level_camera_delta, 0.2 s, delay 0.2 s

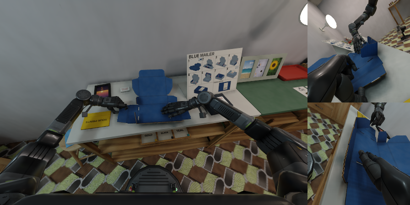R 155 582 365, -7 100 -2, -98 -7 18, 30, tips 55 104 74, 27 144 97, 4 153 102, -18 145 97, -40 123 85. L -198 540 378, 45 89 4, -89 45 -6, 29, tips 16 -17 107, 16 -77 108, 6 -44 74, -10 -40 66, -22 -39 60. Base. Head 0 48. Camera 1385, 0 77 64, 100 0 0

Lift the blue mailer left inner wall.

R504512497496500492485t500500500i500500500m498474521r500500500l500500500 L526453502500501497498t499499499i500500500m500500499l501500499 B500500500 E500500
